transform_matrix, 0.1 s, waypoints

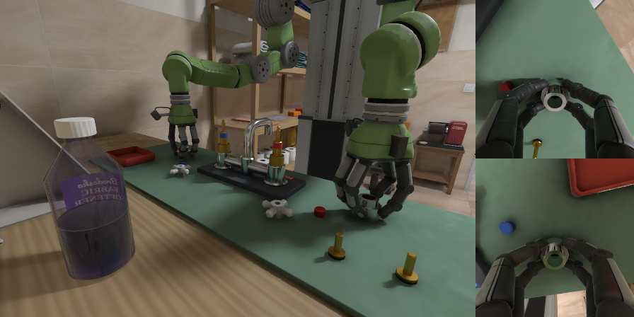R 480 -261 28, 0 0 -100, -19 -98 0, 21, tips 19 -18 145, 18 19 145, -18 17 145, -18 -18 145. L 487 269 28, 0 0 -100, -70 71 0, 20, tips 19 18 145, 18 -18 145, -18 -18 145, -18 18 145. Base. Camera 911 328 228, -73 -62 -30, -65 76 0
right matrix: 0.981 -0.194 -0.002 0.480 -0.194 -0.981 0.001 -0.261 -0.002 -0.001 -1.000 0.028; gripper: 0.021; thumb: 0.019 -0.018 0.145; index: 0.018 0.019 0.145; middle: -0.018 0.017 0.145; ring: -0.018 -0.018 0.145
left matrix: -0.709 -0.705 -0.002 0.487 -0.705 0.709 0.000 0.269 0.002 0.001 -1.000 0.028; gripper: 0.020; thumb: 0.019 0.018 0.145; index: 0.018 -0.018 0.145; middle: -0.018 -0.018 0.145; ring: -0.018 0.018 0.145
base: 0.000 0.000 0.000

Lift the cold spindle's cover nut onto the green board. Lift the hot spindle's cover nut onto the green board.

right matrix: 0.981 -0.194 -0.001 0.481 -0.194 -0.981 0.001 -0.261 -0.002 -0.001 -1.000 0.027; gripper: 0.007; thumb: 0.019 -0.017 0.145; index: 0.018 0.018 0.145; middle: -0.018 0.016 0.145; ring: -0.018 -0.017 0.145
left matrix: -0.704 -0.710 -0.002 0.487 -0.710 0.704 0.000 0.269 0.001 0.002 -1.000 0.028; gripper: 0.007; thumb: 0.019 0.017 0.145; index: 0.018 -0.017 0.145; middle: -0.018 -0.017 0.145; ring: -0.018 0.017 0.145
base: 0.000 -0.001 0.000
